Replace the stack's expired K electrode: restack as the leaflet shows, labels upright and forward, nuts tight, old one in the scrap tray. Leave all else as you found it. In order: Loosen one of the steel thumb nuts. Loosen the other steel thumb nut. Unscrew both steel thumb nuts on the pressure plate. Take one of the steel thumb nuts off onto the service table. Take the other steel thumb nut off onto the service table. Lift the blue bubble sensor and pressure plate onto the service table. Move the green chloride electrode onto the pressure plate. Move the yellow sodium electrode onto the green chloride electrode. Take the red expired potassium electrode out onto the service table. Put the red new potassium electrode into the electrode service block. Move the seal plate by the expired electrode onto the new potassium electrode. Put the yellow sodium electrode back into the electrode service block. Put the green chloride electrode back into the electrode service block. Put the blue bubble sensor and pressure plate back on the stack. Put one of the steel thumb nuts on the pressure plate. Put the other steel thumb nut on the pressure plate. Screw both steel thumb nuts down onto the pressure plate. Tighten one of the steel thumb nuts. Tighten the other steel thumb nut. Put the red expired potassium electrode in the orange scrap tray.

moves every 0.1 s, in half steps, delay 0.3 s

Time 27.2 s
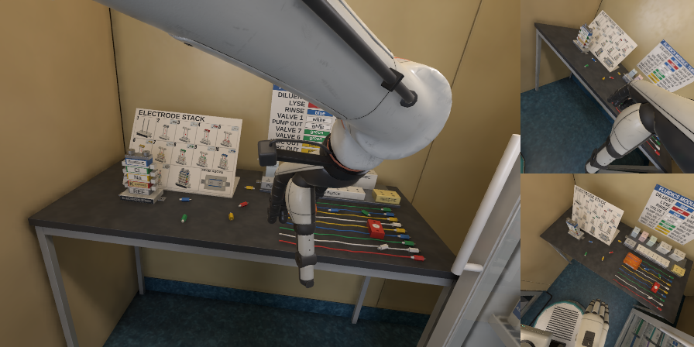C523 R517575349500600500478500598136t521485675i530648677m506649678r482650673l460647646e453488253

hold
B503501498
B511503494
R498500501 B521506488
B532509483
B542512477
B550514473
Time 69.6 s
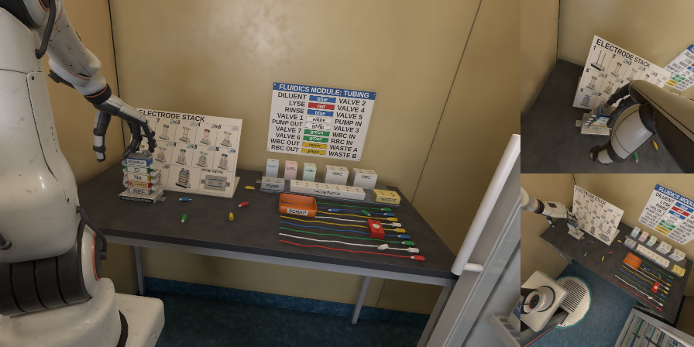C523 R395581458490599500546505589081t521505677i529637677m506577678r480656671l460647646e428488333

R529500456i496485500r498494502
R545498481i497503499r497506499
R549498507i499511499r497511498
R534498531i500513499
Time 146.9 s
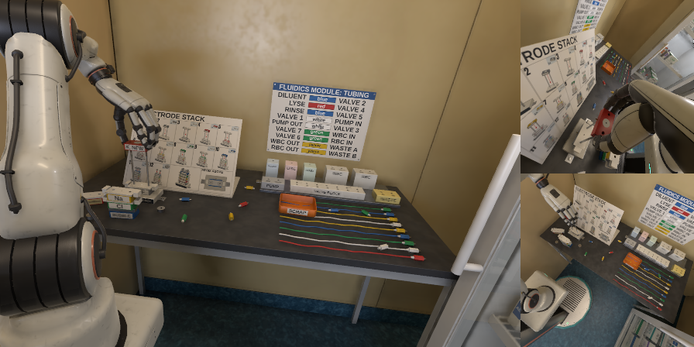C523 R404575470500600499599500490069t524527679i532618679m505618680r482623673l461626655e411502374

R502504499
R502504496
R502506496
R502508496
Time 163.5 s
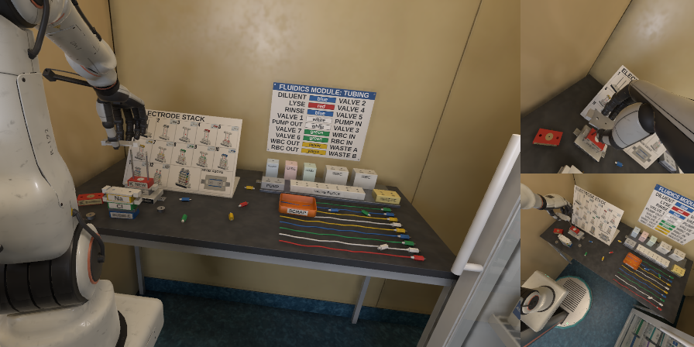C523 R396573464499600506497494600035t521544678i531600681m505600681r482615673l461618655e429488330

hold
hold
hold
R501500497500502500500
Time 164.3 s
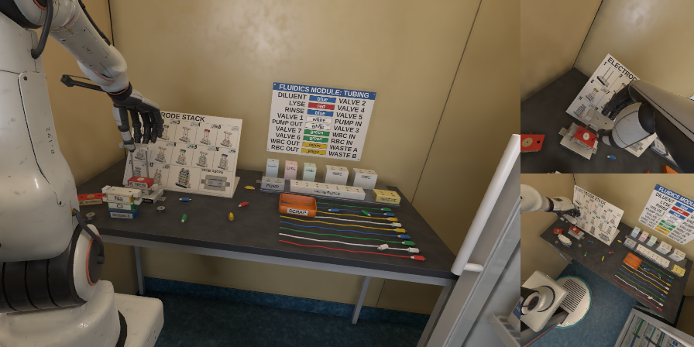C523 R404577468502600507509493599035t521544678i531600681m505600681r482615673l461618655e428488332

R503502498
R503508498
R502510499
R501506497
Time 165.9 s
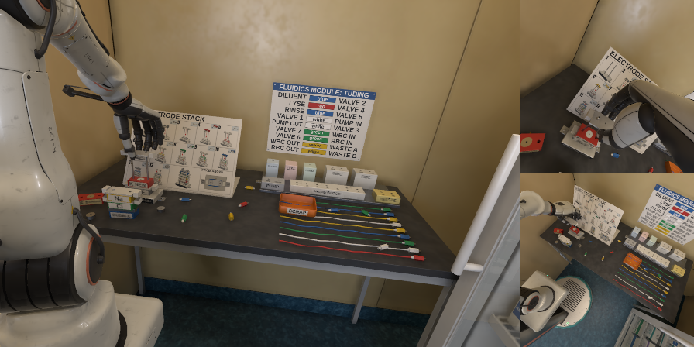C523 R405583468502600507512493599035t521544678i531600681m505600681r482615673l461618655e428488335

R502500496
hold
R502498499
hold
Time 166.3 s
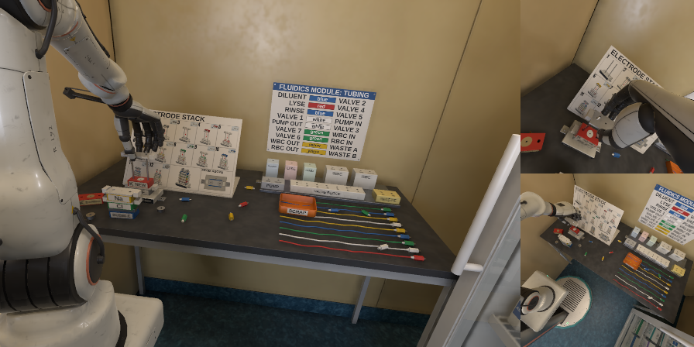C523 R405584468502600507512493599035t521544678i531600681m505600681r482615673l461618655e427488335

R502502499
R501522497
R501546497
R502560499
R502560499
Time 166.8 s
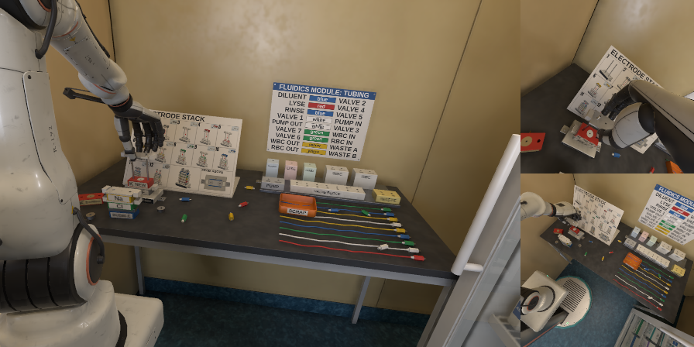C523 R405585468502600507512493599035t521544678i531600681m505600682r482615673l461618655e428488335

R501558497
R501550497501500502500
R501538497
R501524497
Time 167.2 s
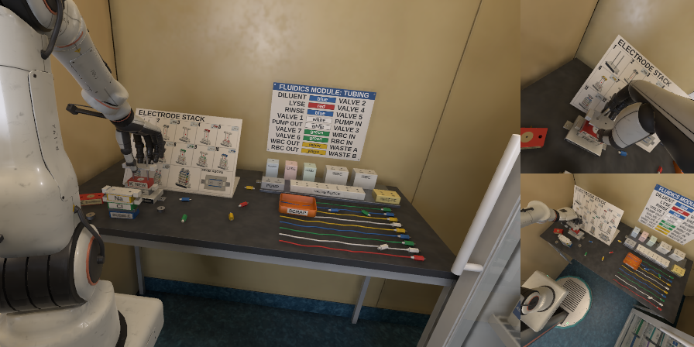C523 R405597468502600506512493599035t521544678i531600681m505600682r482615673l461618655e426488340

R502510499500500500500
hold
hold
hold
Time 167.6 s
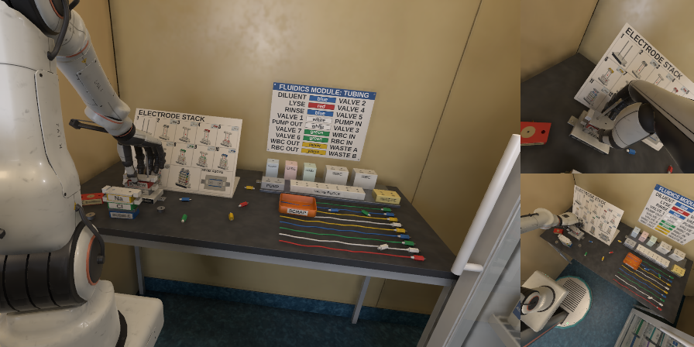C523 R405605468501600507512493599035t521544678i531600681m505600682r482615673l461618655e425489344

hold
Rt499504499i500494499m500494498
Rt500501500i500498500m500498500
Rt500500499i500501500m500501500r500501500
Rt500500499i500502500m500502500r500502500l500502500
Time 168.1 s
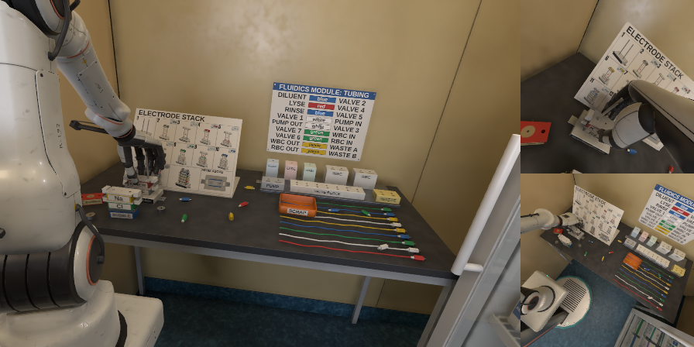C523 R405606468501600506512494599035t521544678i531600681m505600682r482615673l461618655e425489345

R501496497t500499500i500502500m500502500r500503500l500503500
R501490497t500498500i500502499m500502499r500503500l500503500
R502466499t500495500i500505499m500504499r500505500l500505500
R502442499t500490500i499505498m501505498r500510500l501506500
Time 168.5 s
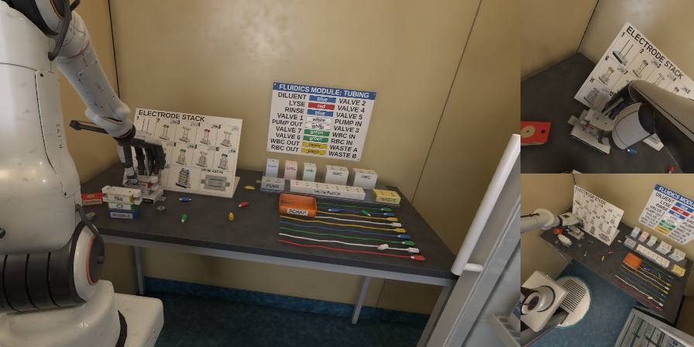C523 R405606468501600506512494599039t521542677i531602681m505602682r482617673l461620655e425489345

R502426499t500486499i499506498m501508497r500514500l501509498
R501420497t500484499i499508498m500511498r500516500l500512495
R502418499t500487499i500508499m500509499r500512500l499512495
R501420497m500503500r500505500l499507497
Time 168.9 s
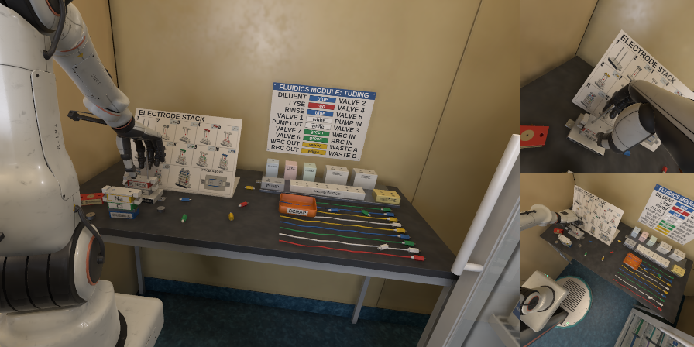C523 R405597468501600507512493599052t521534677i530606679m506607680r482626673l461627655e426488341

R501422490m500499500r500499500l499504498
R499430477r500497500l500499500
R497462447r500496500l500498501
R495502421497498499500r500496500l500497502
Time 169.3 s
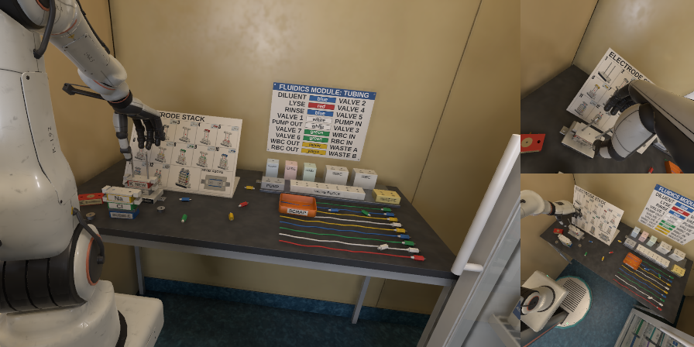C523 R405580467501600507512493599075t521519676i530615678m506616678r482639673l461639650e428488334

R495530406i500499500r500496500l500496502
R494542404497496502500r500496500l500496502
R496562415r500496500l500497501
R499580434496498500500r500496500l500497501
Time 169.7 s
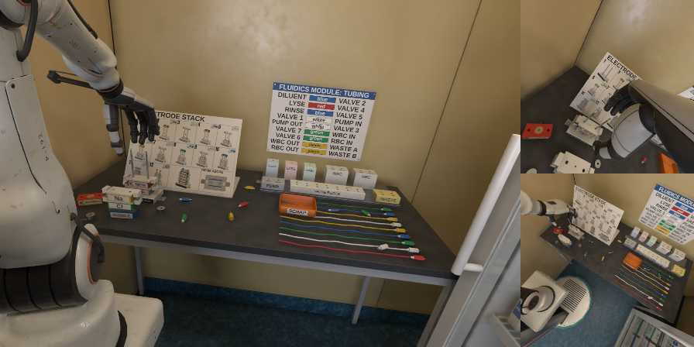C523 R404575455502600506511493599076t521518676i530615678m506615678r482634673l461636651e431488322

R498580463r500496500l500497501
R498566482r500496500l500497501
R498536494r500495500l500496502
R501512497r500495500l500496501
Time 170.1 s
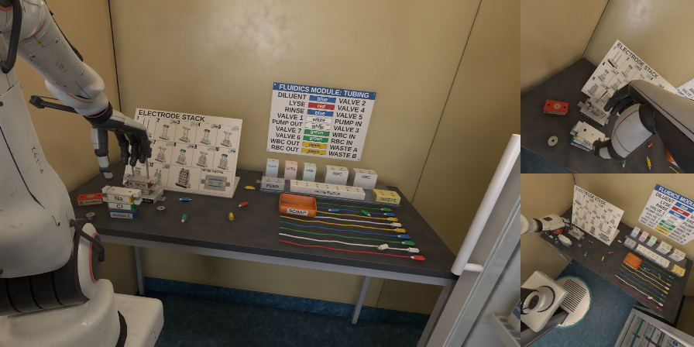C523 R403589439501600506509494599075t521518676i530614678m506615678r482629673l461632653e435490310

Rr500496500l500496501
Rr500496500l500496500
R502502499r500496500l500496500
R502514499r500496500l500497500
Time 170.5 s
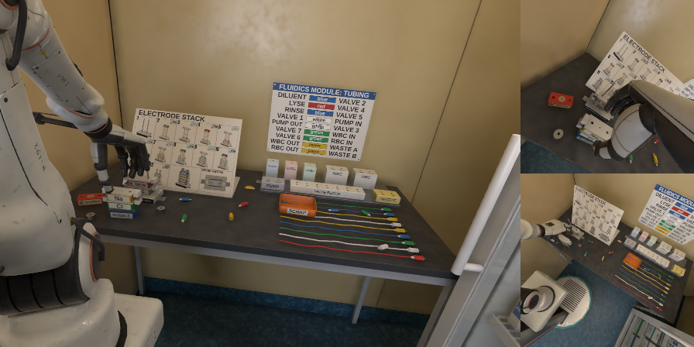C523 R403595437501600505509495599075t521518676i530614678m506615678r482623673l461626655e435490312

R502526499r500496500l500496500
R502532499r500497500
R503534498r500498500
R503534498
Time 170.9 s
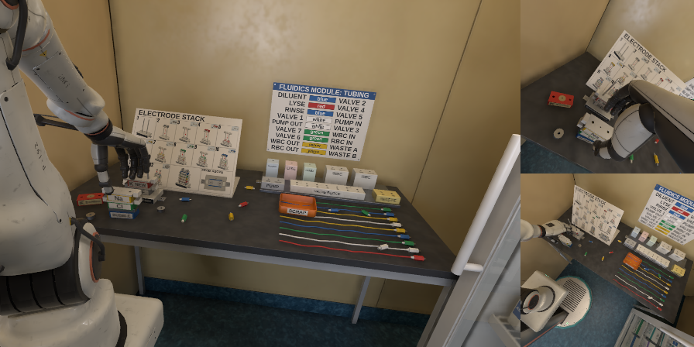C523 R403597437501600505509495599075t521518676i530614678m506615678r482618673l461621655e435490313

R502530499
R502518499
hold
hold
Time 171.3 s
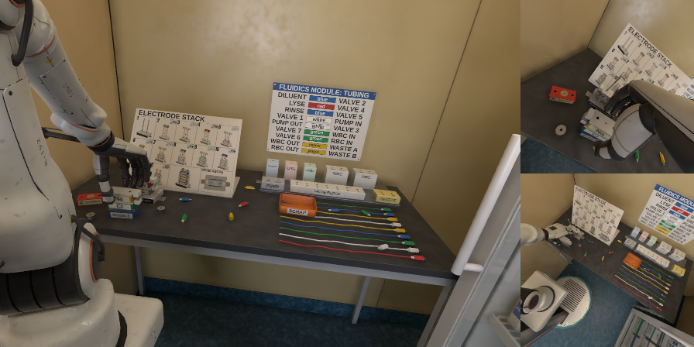C523 R403604437501600504509496599075t521518676i530614678m506615678r482616673l461618655e433489316

R502498499
R502498499500498500500
Rt503519501i501493501m500491501
Rt502518501i502494501m499494502
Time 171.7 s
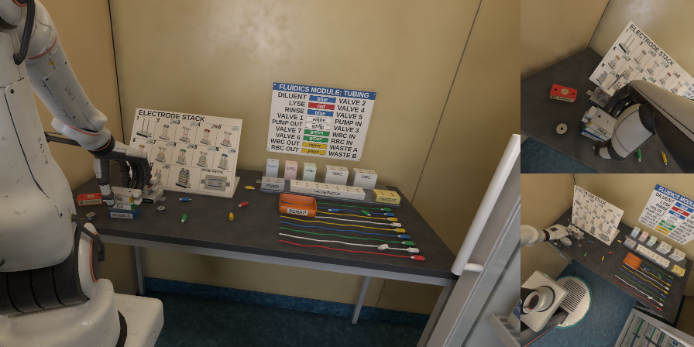C523 R403606437501600505509495599075t521518676i530614678m506615678r482616673l461618655e433489318

Rt502518500i501494501m499494502
Rt502516499i500494501m500493501
Ri500494501m500491500
Rt501507500i500494501m500491500
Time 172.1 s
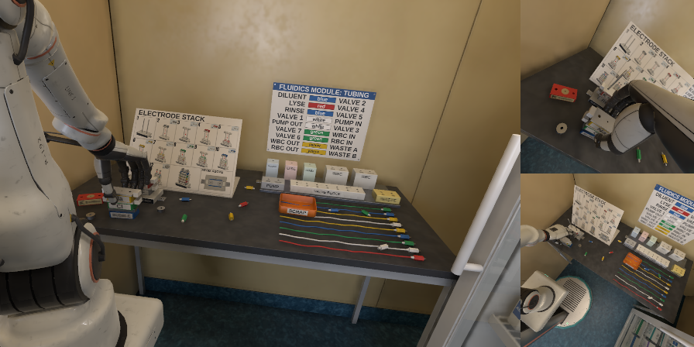C523 R403606437501600505508495600053t523535677i531608679m505609680r482616673l461618655e433489317

Rt500508499i500493500m500491499
Rt500513497i499493500m501490499
Rt500516496i499491500m501490498
Rt499517496
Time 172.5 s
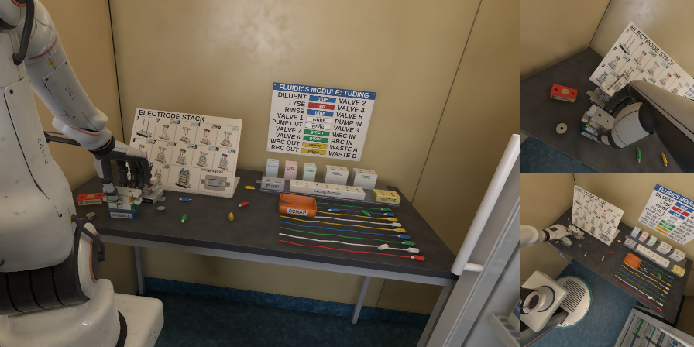C523 R403606437501600505508495600036t525545677i531603680m505601681r482616673l461618655e433489317

Rt498518495
Rt497518495
hold
hold
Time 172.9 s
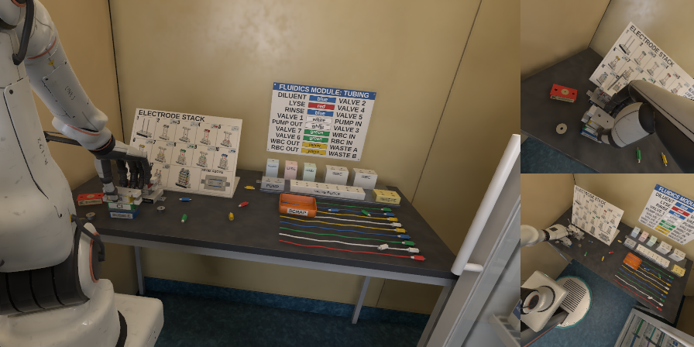C523 R403606437501600505508495600034t525545678i531602682m505600682r482616673l461618655e433489317

R502498499
R502494499
R500488500
R501472502
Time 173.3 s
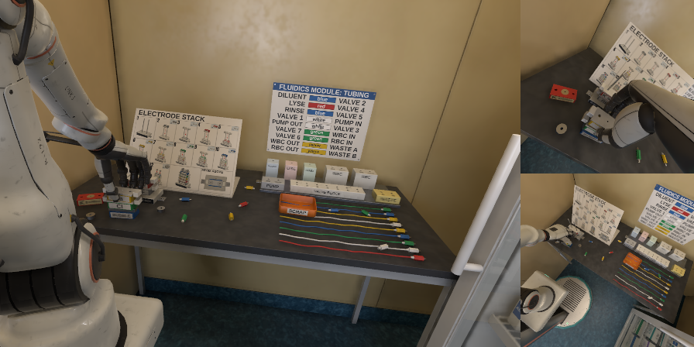C523 R403606437501600505508495600034t523545678i531602682m505600682r482616673l461618655e433489317

R501452502
R503432508
R503416519
R503414534500500500500
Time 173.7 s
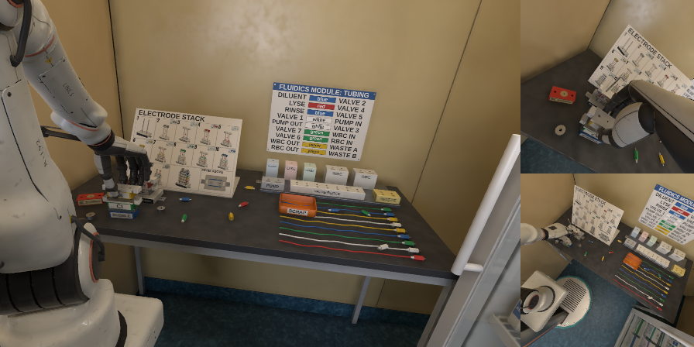C523 R403601437501600505508495600034t523545678i531602682m505601682r482616673l461618655e433489316

R503420550
R506430565502500499500
R507444574
R507454578
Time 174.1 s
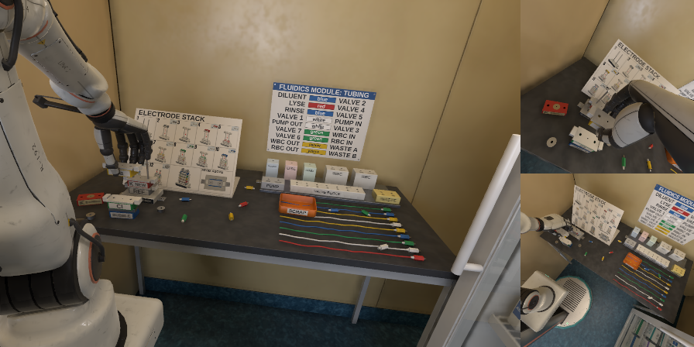C523 R403584443501600505509495600034t523545678i531602682m505601682r482616673l461618655e434490312

R508466576504500500500
R506482565
R505504542
R503514519
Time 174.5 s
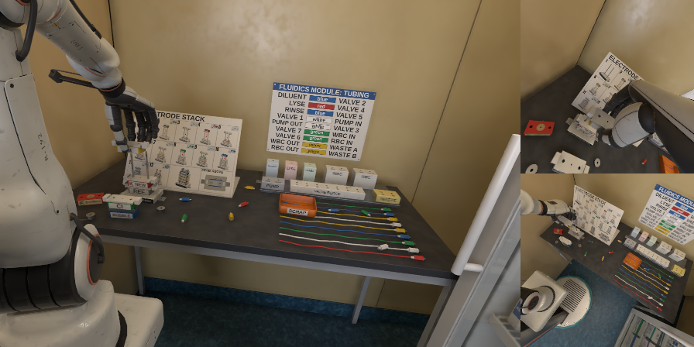C523 R404573459501600505508495600034t523545678i531602682m505601682r482616673l461618655e431488322

R503508505
hold
hold
hold
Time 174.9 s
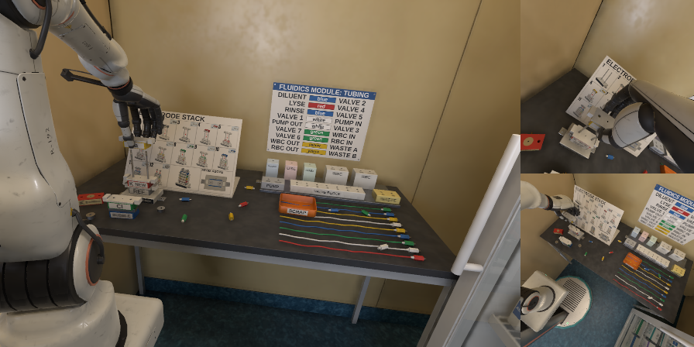C523 R405574467501600506508494599034t523545678i531602682m505601682r482616673l461618655e428488332

hold
hold
R501498497
hold
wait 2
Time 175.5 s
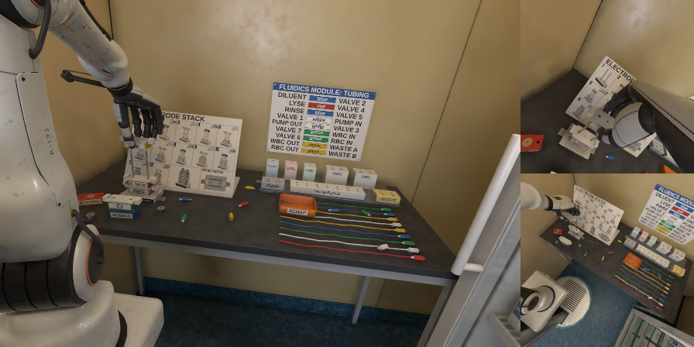C523 R405574467501600507508493599034t523545678i531602682m505601682r482616673l461618655e428488331

R502498499500498500500
R500502500
R500506500500498500500
R501508497
R503508498
R502506499
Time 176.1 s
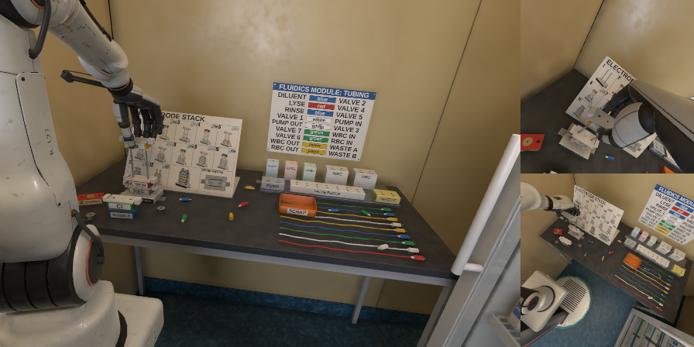C523 R405574467501600507507493599034t523545678i531602682m505601682r482616673l461618655e428488331

R502506499
R501506497
R501506497
R502508499
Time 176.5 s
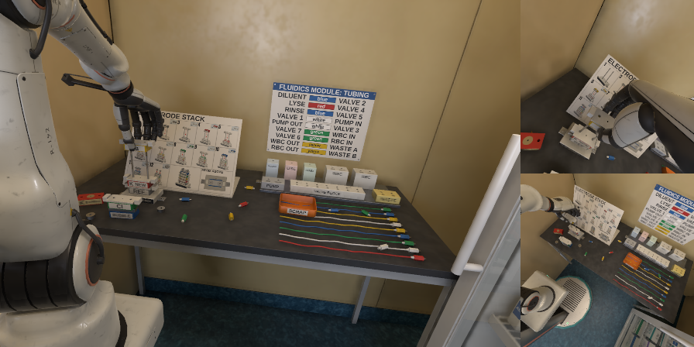C523 R405576467501600507507493600034t523545678i531602682m505601682r482616673l461618655e428488332

R502510499
R502510499
R501508497
R501506497
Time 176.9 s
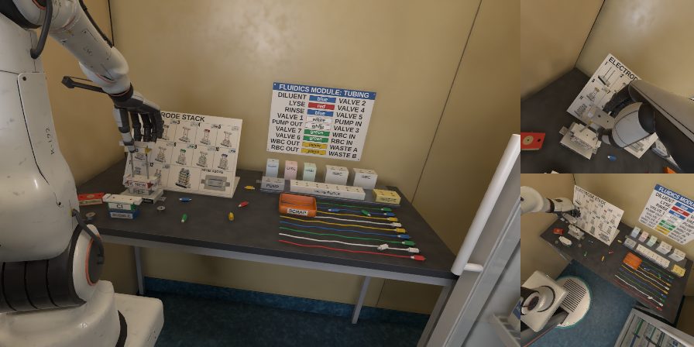C523 R405578467501600507507493600034t523545678i531602682m505601682r482616673l461618655e428488332

R502504499
R502504499
R502506499
R502508499
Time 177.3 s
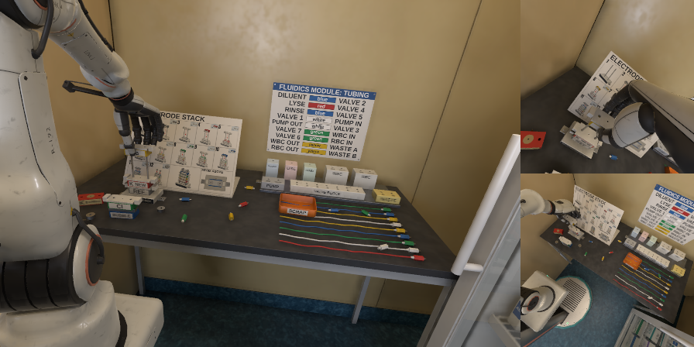C523 R405580467501600507507493600034t523545678i531602682m505601682r482616673l461618655e428488333

R502508499
R501504497
R502502496
hold
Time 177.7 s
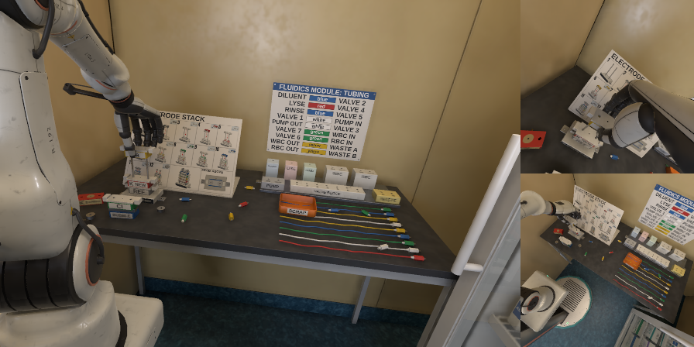C523 R405582467501600507507493600034t523545678i531602682m505601682r482616673l461618655e428488334

R502498499
hold
hold
R501520497
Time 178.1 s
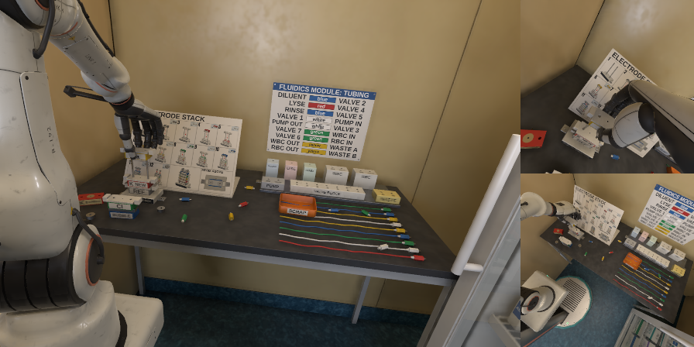C523 R405583467501600507507493600034t523545678i531602682m505601682r482616673l461618655e428488334

R501542497
R502554499
R502554499
R501550497501500502500
R501542497
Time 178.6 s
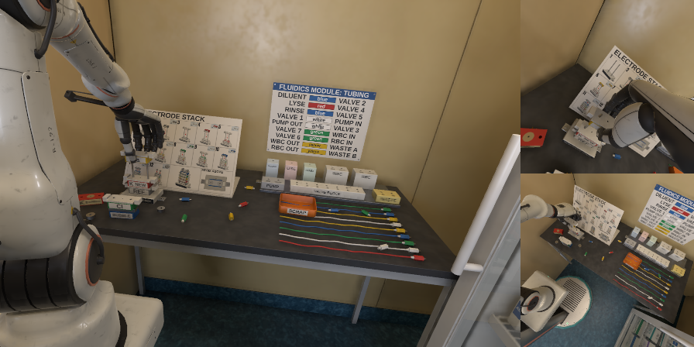C523 R405587467501600507507493600034t523546678i531602682m505601682r482616673l461618655e428488335

R501528497
R501520497
hold
R502502499
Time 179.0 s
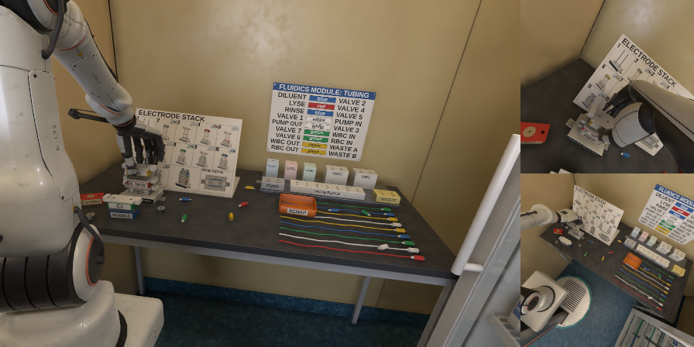C523 R405598467501600507507493600034t522546678i531602682m505601682r482616673l461618655e427488340

hold
hold
Rt498503499i500494499m501492498
Rt499501500i500498500m500497500
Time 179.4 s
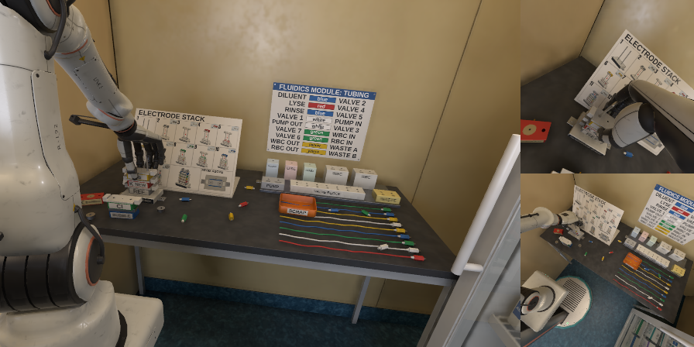C523 R405601467501600507507493600034t522546678i531602682m505601682r482616673l461618655e426489341

Rt500500499i500501500m500501500r500501500
Rt500500499i500502500m500502500r500502500l500502500
Rt500499500i500502500m500502500r500503500l500503500
R501490497t500498500i500502499m500502499r500503500l500503500
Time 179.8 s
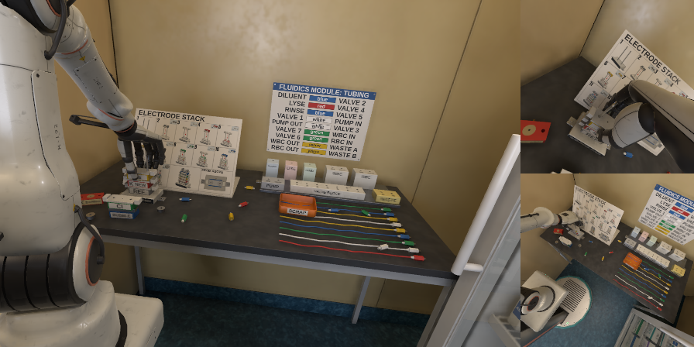C523 R405601467501600507507493600037t522543678i531602682m505601682r482616673l461618655e426489342

R501468497t500495500i499504499m500503499r500505500l500505500
R502442499t500490500i499503498m500504498r500510500l501505500
R502428499t499486500i499504498m501507497r500514500l501508498
R502420499t499484499i500507498m501510497r500516500l500512496
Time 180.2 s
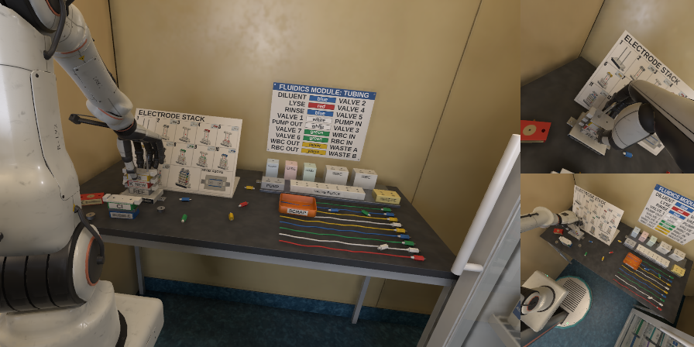C523 R405600467501600507507493600041t522542677i531604681m505604682r482619673l461622655e426488341

R501420497t499486499i500508498m500510498r500514500l499514494
R501422494i500505499m500505499r500507500l499509496
R498440475m500499500r500500499l500502499
R498462452497500499500r500497500l500498501
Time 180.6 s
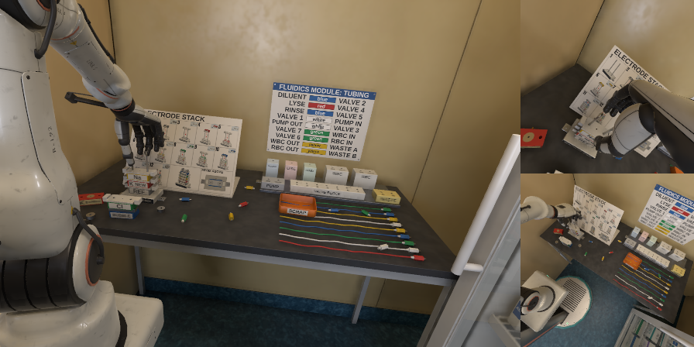C523 R405584467501600507507492599066t521525677i530611679m506614678r482637673l461635652e428488335

R496498427497502499500r500496500l500497502
R494528412r500496500l500497502
R493552410496502500500r500496500l500496502
R494566416r500496500l500497502
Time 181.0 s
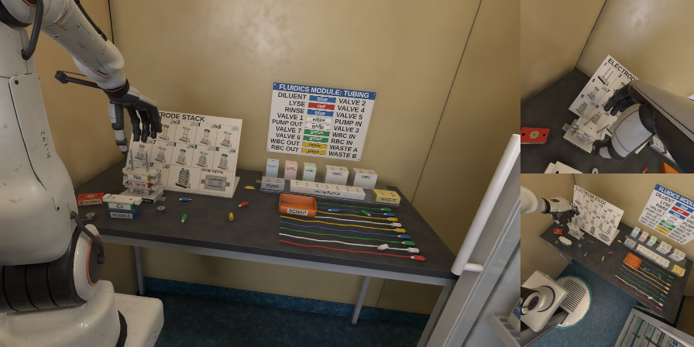C523 R404574460501600507507493599075t521519676i530615678m506615678r482639673l460639650e430488326

R496584434r500496500l500497501
R496592453r500495500l500497501
R498582475r500496500l501496502
R500566488r500496500l501495502
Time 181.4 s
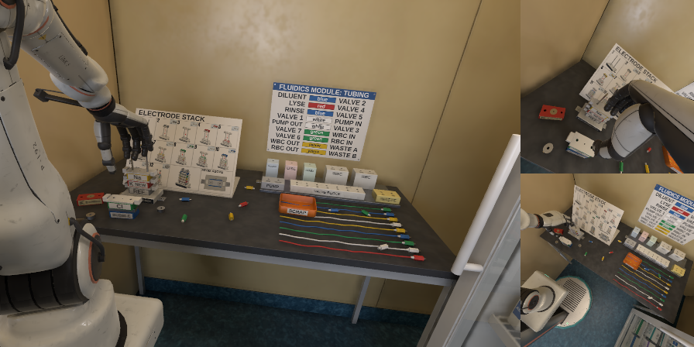C523 R403585442501600506509494599075t521519676i530615678m506614678r482634673l460634652e434489313

R500534496498502501500r500496500
R501512497r500495500l500497501
Rr500495500l500497501
Rr500496500l500496501
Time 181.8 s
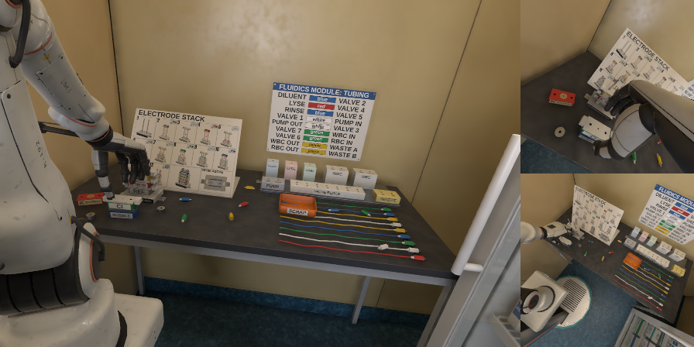C523 R403601437501600505509495600075t521519677i530615678m506614678r482628673l461629654e434489314

R502500499500498500500r500496500
R502512499500494500500r500496500l499501499
R503526498500490500500r500496500l499497499
R503534498r500496500l499499500
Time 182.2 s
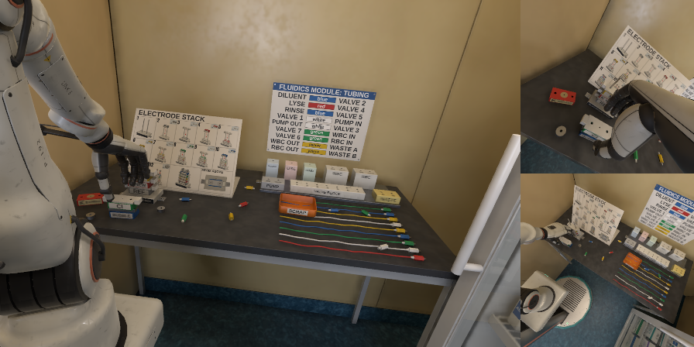C523 R403602437501600505509495599074t521519677i530615678m506614678r482622673l461625655e434489315

R502534499r500496500l500495500
R502532499l501496500
R501530497
R501516497l500499500
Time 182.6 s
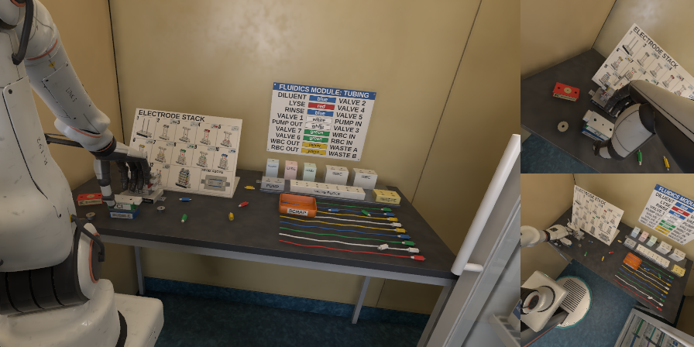C523 R403607437501600504504496600075t521519677i530615678m506614678r482617673l460623655e433489318

R502504499
hold
hold
Rt502510500i500490500m500490500
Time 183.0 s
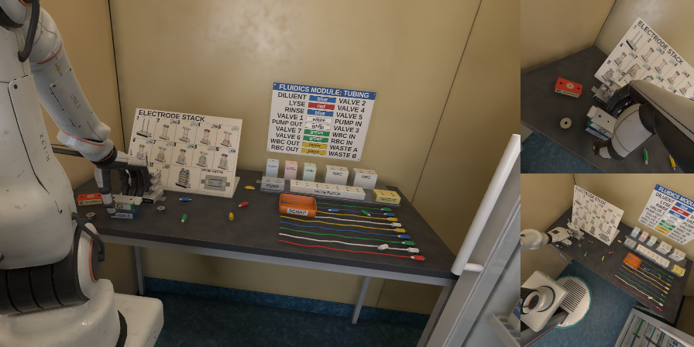C523 R403613437501600505504495600075t521519677i530615678m506614678r482615673l461618655e431488322

Rt502518501i502494502m499494502
Rt502518501i502494501m499494502
Rt502518500i501494501m500494502
Rt502514499i500494501m500492501
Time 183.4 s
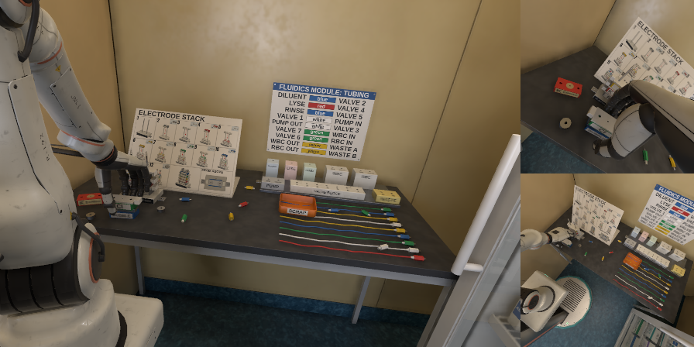C523 R403613437501600505505495600063t522524677i530609678m506609678r482615673l461618655e431488322

Ri499494501m500491500
Rt501507499i499493500m500490499
Rt500512497i499491500m500490498
Rt499516496i499490499
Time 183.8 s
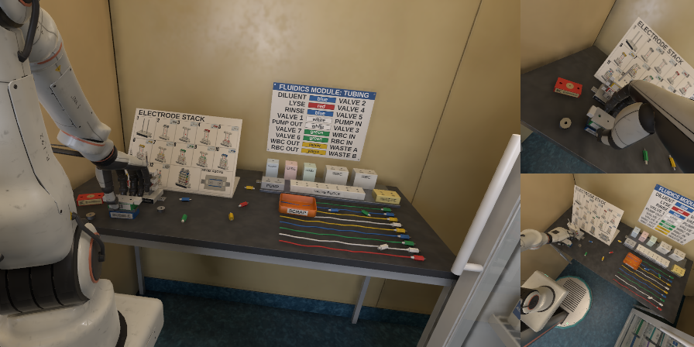C523 R403613437501600505505495600037t525544677i532603680m505602681r482615673l461618655e431488322

Rt499518496
Rt498520495m501492498
Rt497521495
hold
R502498499
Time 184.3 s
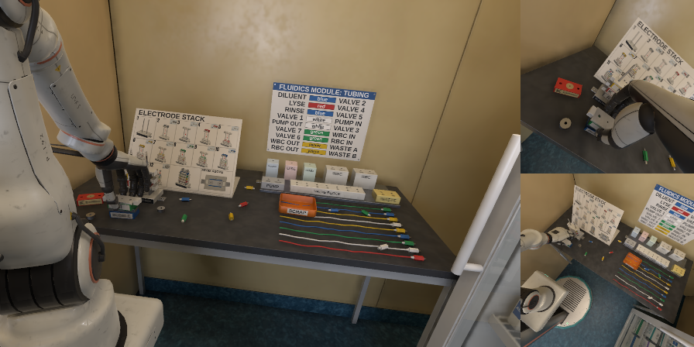C523 R403612437501600505505495600034t525544678i530600681m504599681r482615673l461618655e431488321

R500494500
R500488500
R501478502
R502458503
